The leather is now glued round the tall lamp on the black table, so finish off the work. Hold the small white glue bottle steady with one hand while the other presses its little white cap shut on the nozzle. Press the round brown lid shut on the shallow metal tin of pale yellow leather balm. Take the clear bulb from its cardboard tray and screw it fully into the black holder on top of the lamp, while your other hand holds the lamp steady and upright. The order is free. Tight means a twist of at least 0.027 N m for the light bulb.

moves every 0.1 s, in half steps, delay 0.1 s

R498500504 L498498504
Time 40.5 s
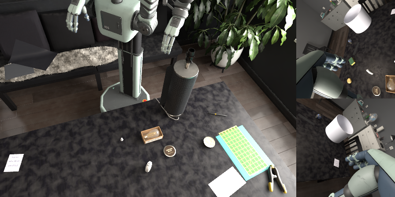C554 R434641452500600500457500410081t513490603i518589604m503590605r489590602e422611534 L532642427500600501541500591081t513510603i518411604m503411605r489410602e514607500

hold
Li501500500r500509501
Lm501500500r500536496
Li502500500m502500500r502553473
Lr502543457
Lr502519463
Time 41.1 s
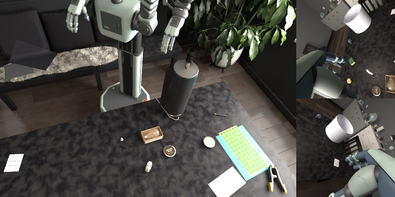C554 R434641452500600500457500410081t513490603i518589604m503590605r489590602e422611534 L532642427500600501541500591081t513510603i519411604m505411605r490458587e514607500

hold
Lr500501494
Li500501501r500499496
L505504491503504499500t500497501i500506501m500504500
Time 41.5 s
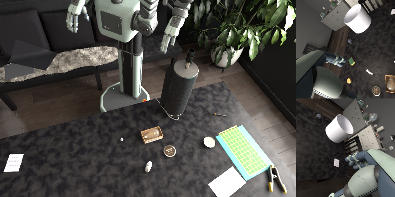C554 R434641452500600500457500410081t513490603i518589604m503590605r489590602e422611534 L532642427500600501541500591081t513511603i520411604m505411605r491467558e514607500

L510512471507510499500t500493501i500510501m500507500e549512471
L526524448513514502500t500490501i500510500m500510500e593528453
L544530432512518506500t500489500i500507499m500510500e632554435
L561530433507518517500t500489500i500506499m500511500e655586426
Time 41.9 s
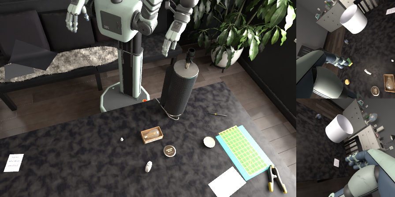C554 R434641453500600500457500410081t513490603i518589604m503590605r489590602e422611534 L536645420500600507548494587068t513502605i520423606m505419605r491466556e532613491

L576526444500512527500t500496500i500503500m500505500e652614432
L579522464493506532500t500495500i500504500m500505500e625620449
L574516484491502536500t500493500m500502500r500500499e593610467
R493496510 L565512495488502537500t501479498i500509500m500509499r500500498e568596477
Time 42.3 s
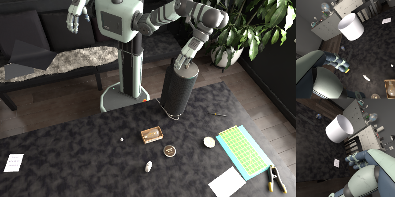C554 R435642452500600500457500410081t513490603i518589604m503590605r489590602e422611534 L551652408481598507556505583053t513494605i520428605m505428605r491466556e559636480

L560512501488500537500t500499500i500501500m500501500r500501500e551586483
L558516505491498536500t500505500e541576490
L556518509491498536500r500500501e533570492
L554518512491500536500i500498500e529564497
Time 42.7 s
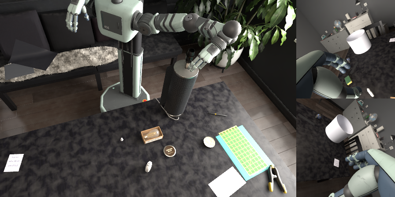C554 R434641453500600500457500410081t513490603i518589604m503590605r489590602e422611534 L561654407459591501552523582044t513487604i520431606m505430605r491467555e566649478

L552520517492500537500e523560498
L547520522492500537500e520556501
L544524525492502537500e517554502
L540530527495506536500e515552501
